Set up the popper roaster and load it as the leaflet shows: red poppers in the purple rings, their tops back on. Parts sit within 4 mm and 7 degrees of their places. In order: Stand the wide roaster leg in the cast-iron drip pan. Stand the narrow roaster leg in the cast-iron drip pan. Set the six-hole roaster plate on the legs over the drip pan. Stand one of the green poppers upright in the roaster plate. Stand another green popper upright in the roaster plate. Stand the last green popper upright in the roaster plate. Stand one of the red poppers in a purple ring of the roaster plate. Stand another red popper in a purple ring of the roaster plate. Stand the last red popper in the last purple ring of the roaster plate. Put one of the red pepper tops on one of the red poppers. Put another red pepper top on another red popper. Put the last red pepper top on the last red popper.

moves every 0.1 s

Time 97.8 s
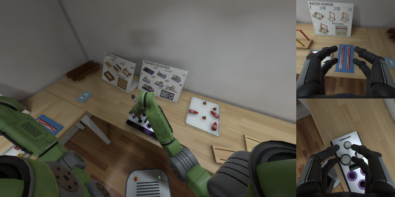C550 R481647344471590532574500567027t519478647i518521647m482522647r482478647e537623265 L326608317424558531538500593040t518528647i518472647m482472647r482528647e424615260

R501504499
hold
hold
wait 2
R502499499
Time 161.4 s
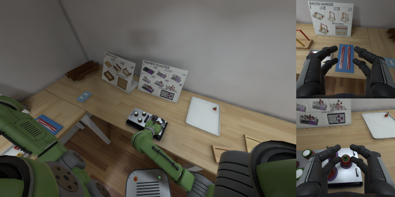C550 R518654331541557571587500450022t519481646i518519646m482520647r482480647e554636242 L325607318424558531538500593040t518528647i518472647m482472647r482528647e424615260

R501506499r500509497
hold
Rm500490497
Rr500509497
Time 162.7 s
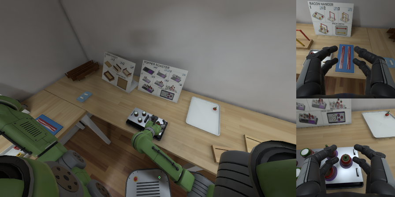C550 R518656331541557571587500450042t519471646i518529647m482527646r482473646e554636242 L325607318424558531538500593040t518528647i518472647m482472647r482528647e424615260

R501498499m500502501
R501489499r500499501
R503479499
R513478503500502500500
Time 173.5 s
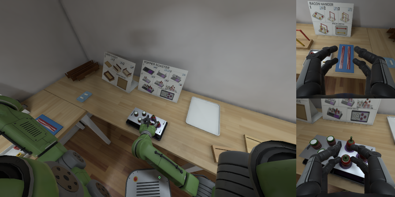C550 R503656330515556581598500482027t519478647i518521647m482520646r482480646e559636240 L325607318424558531538500593040t518528647i518472647m482472647r482528647e424615260

Rm500504498r500496498
Rm500505499r500495499
Rm500505500r500494500
Rm500505502r500494502
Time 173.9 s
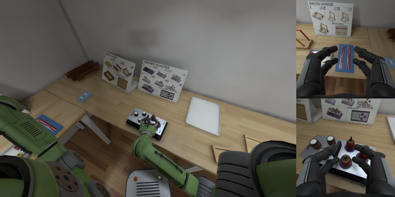C550 R503656330515556581598500482041t519471647i518529647m482525645r482475645e559636240 L325607318424558531538500593040t518528647i518472647m482472647r482528647e424615260

Rm500504502
hold
R501493499
R501483499
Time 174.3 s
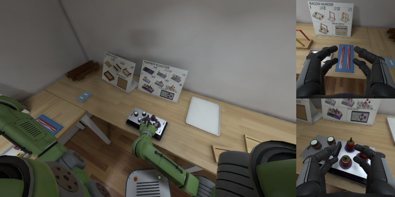C550 R503654330515556581598500482042t519471647i518529647m482529647r482471647e559636240 L325607318424558531538500593040t518528647i518472647m482472647r482528647e424615260

R505474496500501500500
R511469491500503500500
R521468483500506500500e507493498
R531466475500508500500e514491495
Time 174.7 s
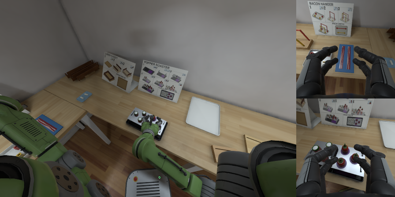C550 R509642325519556580597500477042t519471647i518529647m482529647r482471647e560634240 L325607318424558531538500593040t518528647i518472647m482472647r482528647e424615260

R537464470500510500500
R540463469501511499500e518488496
R539466470500511499500e515492499
R534469473500510500500e511495501
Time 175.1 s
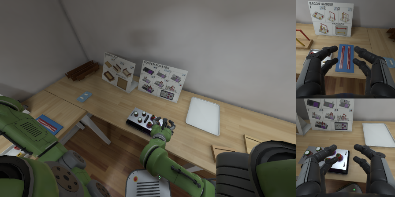C550 R524628313529556578594500465042t519471647i518529647m482529647r482471647e567630238 L325607318424558531538500593040t518528647i518472647m482472647r482528647e424615260

R527475478500509500500e506496502
R520482484500507499500e503496502
R513489491500505499500e502494501
Re501495500
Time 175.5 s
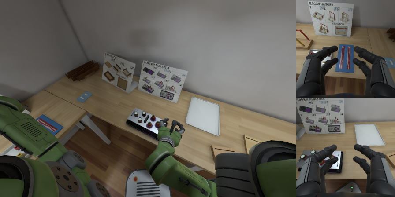C550 R531622307535556575591501458042t519471647i518529647m482529647r482471647e570629238 L325608318424558531538500593040t518528647i518472647m482472647r482528647e424615260

hold
R502500499
hold
hold
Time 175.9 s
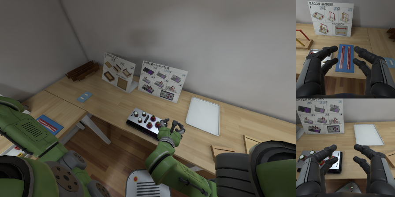C550 R532622307535556575590500457042t519471647i518529647m482529647r482471647e570628238 L325608318424558531538500593040t518528647i518472647m482472647r482528647e424615260

hold
hold
hold
hold
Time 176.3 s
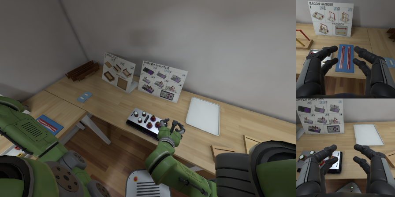C550 R532622307536556575590500457042t519471647i518529647m482529647r482471647e570628238 L325608318424557531538500593040t518528647i518472647m482472647r482528647e424615260

hold
hold
hold
hold
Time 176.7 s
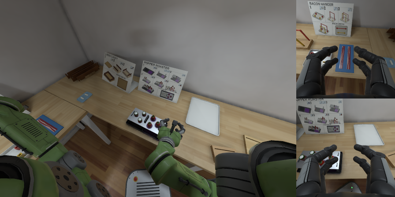C550 R532622307536556575590500457042t519471647i518529647m482529647r482471647e570628238 L325608318424557531538500593040t518528647i518472647m482472647r482528647e424615260

done
